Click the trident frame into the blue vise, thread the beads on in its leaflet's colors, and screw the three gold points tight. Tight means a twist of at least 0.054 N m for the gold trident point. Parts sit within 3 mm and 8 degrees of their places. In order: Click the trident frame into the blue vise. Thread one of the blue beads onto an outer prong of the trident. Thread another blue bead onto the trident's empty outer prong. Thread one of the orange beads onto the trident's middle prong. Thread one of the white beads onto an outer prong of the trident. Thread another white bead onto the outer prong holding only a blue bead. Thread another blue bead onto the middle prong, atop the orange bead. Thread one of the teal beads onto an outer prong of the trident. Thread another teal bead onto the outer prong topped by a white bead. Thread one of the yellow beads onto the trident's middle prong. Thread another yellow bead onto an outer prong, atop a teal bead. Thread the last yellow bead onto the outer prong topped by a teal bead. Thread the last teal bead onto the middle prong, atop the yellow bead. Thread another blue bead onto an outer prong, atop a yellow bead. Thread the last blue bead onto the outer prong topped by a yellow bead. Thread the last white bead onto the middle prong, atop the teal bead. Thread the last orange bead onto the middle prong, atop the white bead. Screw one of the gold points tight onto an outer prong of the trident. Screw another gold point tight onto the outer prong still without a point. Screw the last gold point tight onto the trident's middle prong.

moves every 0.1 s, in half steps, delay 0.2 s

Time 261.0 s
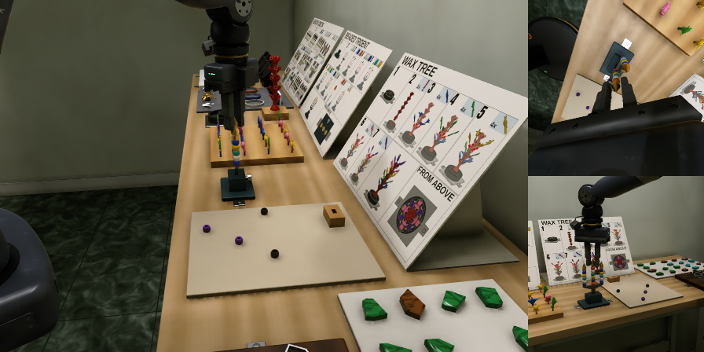C525 R485568455500600501551499586020e433471401

R498498498500390500500
R500498498500390500500
R500498498500414500500
R500500498500460500500
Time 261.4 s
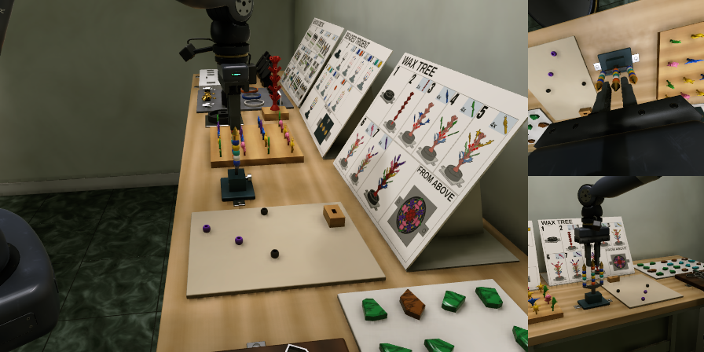C525 R485568455500600500470500595020e433471401

hold
hold
R498498498502500500500
hold
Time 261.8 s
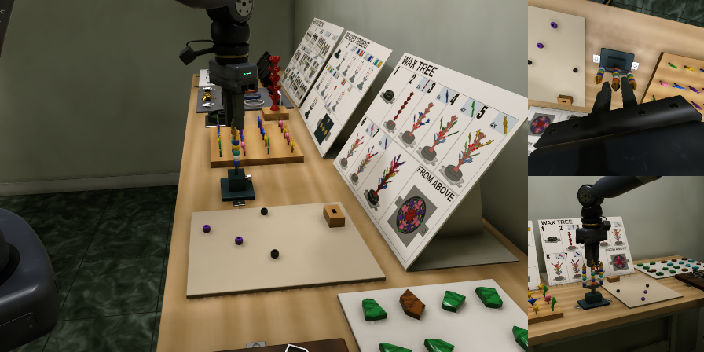C525 R486568455501600500445500583020e433471401

hold
R500498498500500500480
hold
hold
hold
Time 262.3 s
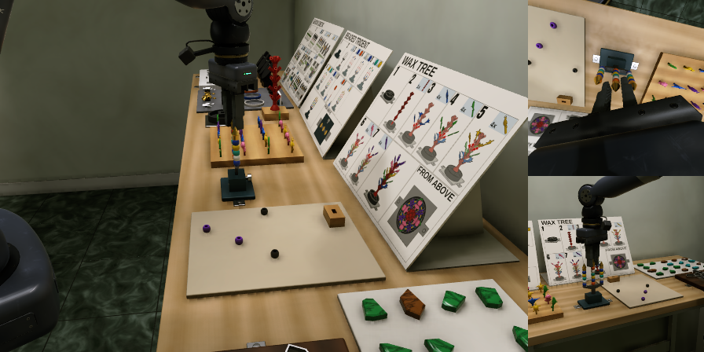C525 R485568455501600501444500583019e433471401

R500498498500526500500
R500498498500570500500
R500498498500600498500
R500498498500608498500
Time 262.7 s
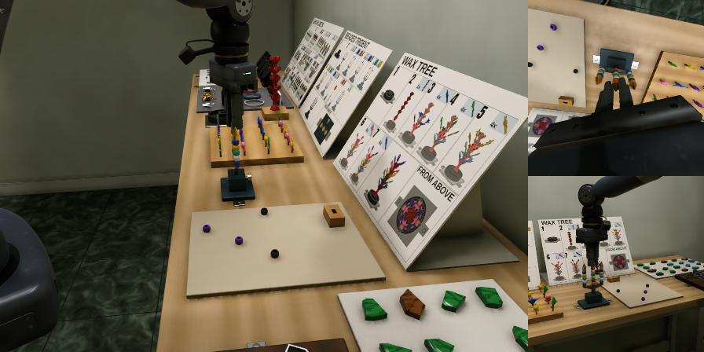C525 R486568455501600501451500587013e433471401

R500498498500610500500
R500498498500610500500
R500498498500610500500
R500498498500610500500
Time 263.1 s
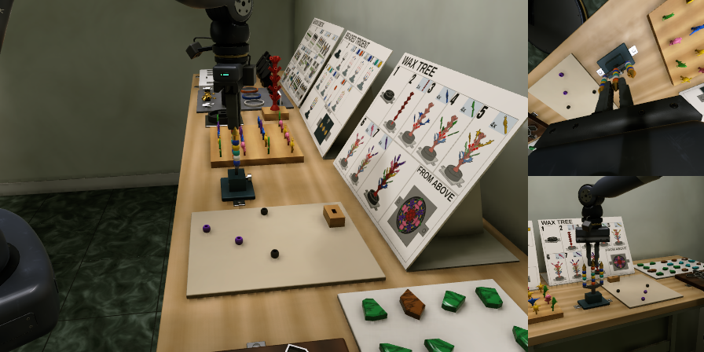C525 R486568455501600500527499596013e433471401

R500498498500612500500
R500498498500612498500
R500498498500610498500
R500498500502610500500
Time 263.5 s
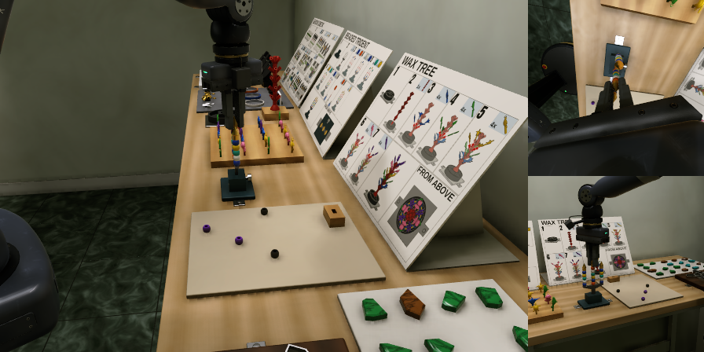C525 R486568455501600500590499544013e433471401

R500498500502610500500
R500498500500612498500
R500498498500610498500
R500498498502610500500
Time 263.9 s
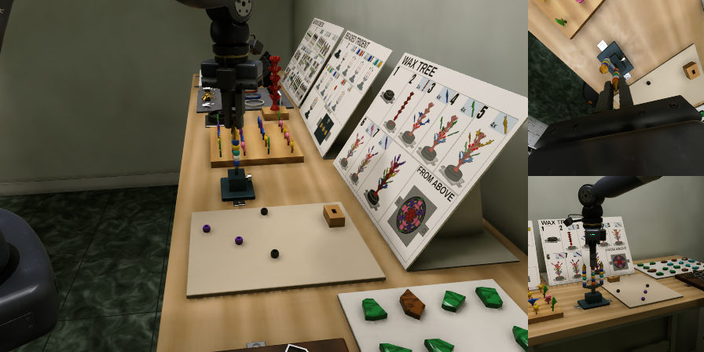C525 R485568455501600500593500463013e433471401

R500498498502610500500
R500498498500610498500
R500498498500610498500
R500498498502610500500
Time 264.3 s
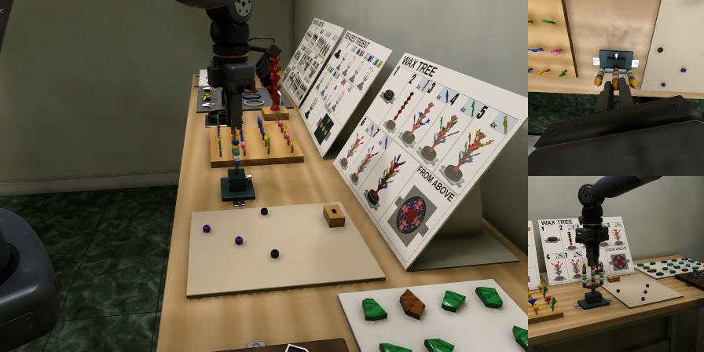C525 R485568455500600500535500406013e433471401

R500498498502612500500
R500498498500610498500
R500498498500610498500
R500500498502612500500
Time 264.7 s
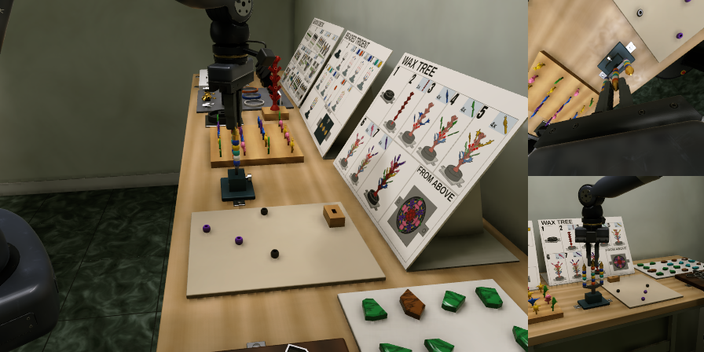C525 R485568455501600501454501411013e433471401

R500500498502610500500
R500498498500610500500
R500498498500610500500
R500500498500610498500
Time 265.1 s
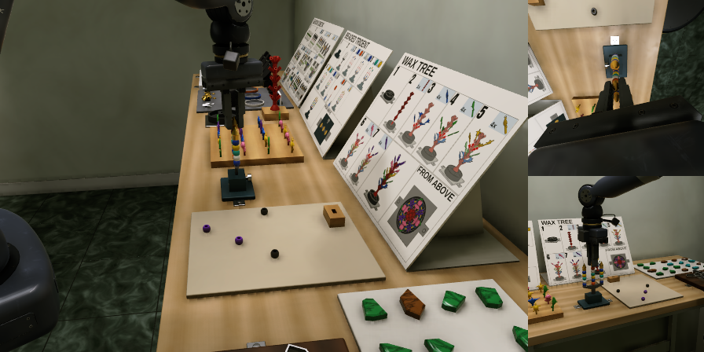C525 R485568455501600501403501475013e433471401

R500500498500586498500
R500498498500542500500
hold
hold
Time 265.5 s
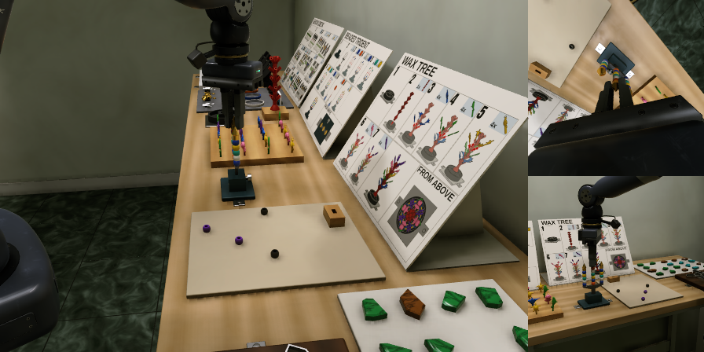C525 R486568455501600501413500549013e433471401

R500498498500500498510
R500498498500500500507
hold
hold
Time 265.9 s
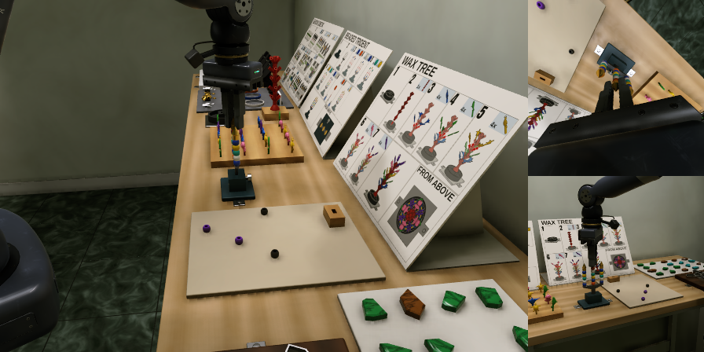C525 R486568455501600500415501553015e433471401

R498500498500492500500
R498500498500458500500
R500498498500424500500
R500498498500406500500
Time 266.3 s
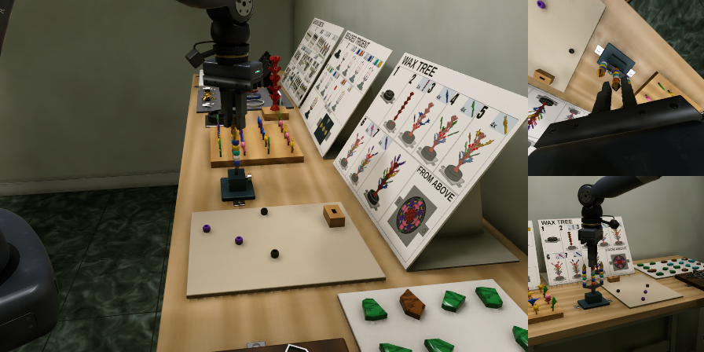C525 R486568455500600500414500550020e433471401

R500498496500404500500
R498498496500404500500
R500498498500404500500
R500500498500402500500
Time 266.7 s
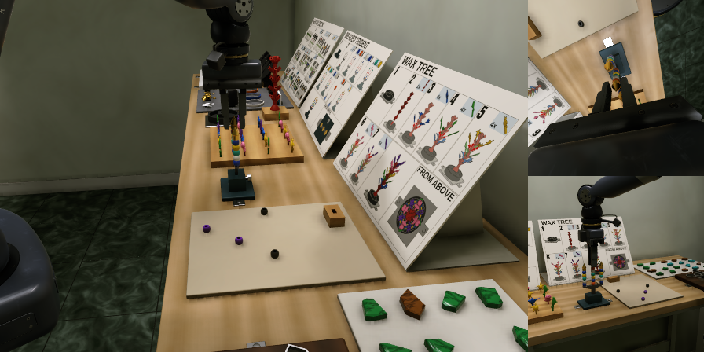C525 R486568455501600500401501488020e433471401

R500500498500402500500
R498498498500404500500
R498498498500404500500
R500498498500404502500
